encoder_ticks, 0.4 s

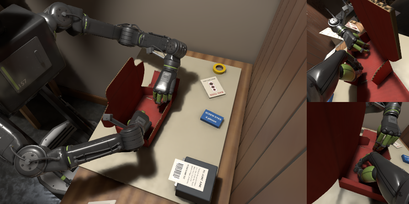R joints 68 3 -73 58 107 -76 -40, 437 105 27, -40 1 -92, -6 100 4, 0, tips 13 60 113, 22 50 121, 10 83 122, -10 43 56, -22 42 51. L joints 36 44 -19 88 95 -87 -59, 477 244 56, 3 -22 -97, -18 96 -23, 0, tips 15 -42 123, 24 -50 125, 5 -50 124, -10 -41 60, -22 -40 54. Torso joints 355. Base. Camera 809 -256 895, -34 47 -81, 84 54 -3
2825,2088,1215,2709,3261,1184,1593,0,13,60,113,22,50,121,10,83,122,-10,43,56,-22,42,51,2453,2549,1832,3046,3133,1061,1372,0,15,-42,123,24,-50,125,5,-50,124,-10,-41,60,-22,-40,54,355,0,0,2048

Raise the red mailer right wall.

2822,2084,1201,2696,3248,1180,1598,6,15,46,119,23,54,123,7,88,125,-11,44,54,-22,43,49,2425,2593,1868,3025,3171,1036,1322,0,15,-45,123,24,-49,125,6,-48,124,-10,-41,60,-21,-40,55,355,0,0,2048
